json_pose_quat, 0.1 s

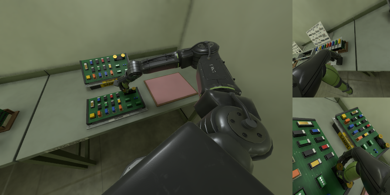R 523 -196 53, -2 0 -100, 98 21 -2, 16, tips 12 31 123, 24 63 126, 6 62 125, -10 42 56, -22 42 51. L 437 380 263, -1 -1 -100, -98 -20 1, 96, tips 15 12 123, 21 -106 124, 4 -106 125, -13 -107 122, -28 -104 102. Base. Head -36 51. Camera 83 -44 520, 51 -38 -77, -59 -80 0
{"right": {"position": [0.523, -0.196, 0.053], "rotation": [0.007, -0.627, -0.779, 0.006], "gripper": 0.016, "thumb": [0.012, 0.031, 0.123], "index": [0.024, 0.063, 0.126], "middle": [0.006, 0.062, 0.125], "ring": [-0.010, 0.042, 0.056], "little": [-0.022, 0.042, 0.051]}, "left": {"position": [0.437, 0.380, 0.263], "rotation": [0.004, 0.774, -0.633, -0.001], "gripper": 0.096, "thumb": [0.015, 0.012, 0.123], "index": [0.021, -0.106, 0.124], "middle": [0.004, -0.106, 0.125], "ring": [-0.013, -0.107, 0.122], "little": [-0.028, -0.104, 0.102]}, "base": [0.000, 0.000, 0.000], "head": [-0.637, 0.884]}

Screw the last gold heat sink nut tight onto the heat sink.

{"right": {"position": [0.523, -0.197, 0.053], "rotation": [0.008, -0.750, -0.662, 0.005], "gripper": 0.000, "thumb": [0.021, 0.059, 0.112], "index": [0.021, 0.045, 0.119], "middle": [0.005, 0.049, 0.119], "little": [-0.021, 0.042, 0.051]}, "left": {"position": [0.438, 0.380, 0.262]}}
